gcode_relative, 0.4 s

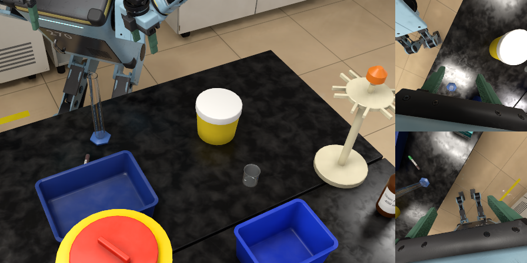R 431 25 348, 0 0 -100, 0 -100 0, 110. L 315 356 278, -14 9 -99, 49 87 0, 68. Camera 1399 789 1101, -68 -16 -71, -28 96 5

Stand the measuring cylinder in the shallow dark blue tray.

T2 G91 G1 X13.1 Y-13.5 Z1.6 A2.6 B4.4 C-16.0 S67.6
